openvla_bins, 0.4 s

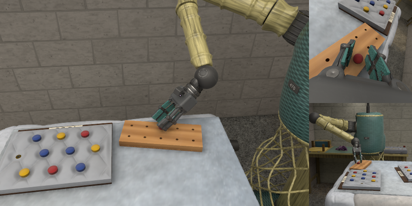R 26 66 948, -71 70 13, -40 -54 74, 40. Camera 681, 0 -80 -60

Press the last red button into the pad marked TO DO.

128 130 130 128 128 128 92
